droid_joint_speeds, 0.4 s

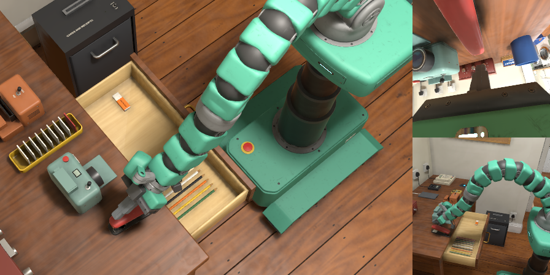R joints 1 20 -8 24 21 -10 0, 780 22 224, 78 -9 -61, 12 99 0, 0. Torso joints 370. Camera 1006 488 1838, -30 -28 -91, -76 65 5

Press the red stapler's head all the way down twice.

[0.00, 0.00, 0.00, 0.00, 0.01, 0.00, -0.01, 1.00, 0.000]
